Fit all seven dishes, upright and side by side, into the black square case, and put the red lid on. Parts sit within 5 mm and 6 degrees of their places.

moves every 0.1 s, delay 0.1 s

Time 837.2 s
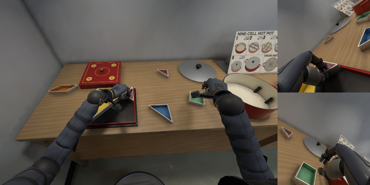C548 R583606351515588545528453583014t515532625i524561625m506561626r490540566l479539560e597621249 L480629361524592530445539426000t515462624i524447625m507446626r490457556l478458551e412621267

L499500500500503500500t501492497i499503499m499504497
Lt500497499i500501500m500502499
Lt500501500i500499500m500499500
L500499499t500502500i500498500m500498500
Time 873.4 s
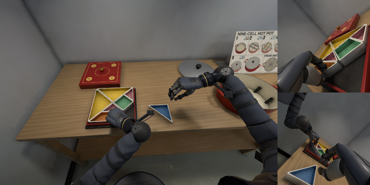C548 R540605339453588498412453496013t515533624i523561625m506561625r490540566l479539559e611599276 L466630325462589526565546439000t514461624i523447626m507447626r490457556l478458551e444632250

Lt500496499i500502499m499502499
Lt500501500i500499500m500499500
Lt500502500i500498500m500498500
Lt500503500i500497500m500497499
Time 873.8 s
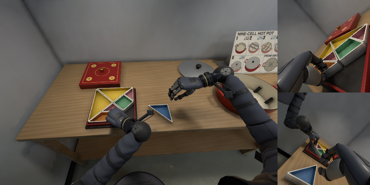C548 R540605339453588498412453496013t515533624i523561625m506561625r490540566l479539559e611599276 L466630325462589526565546440004t515463624i524445626m507444626r490457556l478458551e444632251

Lt500504500i500496500m500496499
Lt500506500i500494500m500494500r500502504l500502504
Lt500503500i500496500m500496500r500501504l500501503
Lt500501500r500502507l501502505
Lm499500500r500501504l500500503
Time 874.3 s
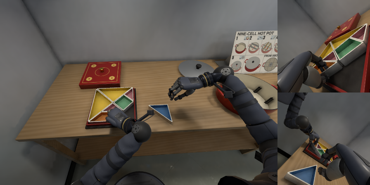C548 R540605339453588498412453496013t515533624i523561625m506561625r490540566l479539559e611599276 L466630325462589526565546439013t515467624i524439626m507439626r490458559l478459554e444632251

R500501500t500498500i501501500m500501500 L499499500r500500503l500500503
R500508500 L499491502r500500502l500500502
R499517500t500499500 L498482505r500500502
R500527500i500501500 L496472509501501498500r500500502l500500501
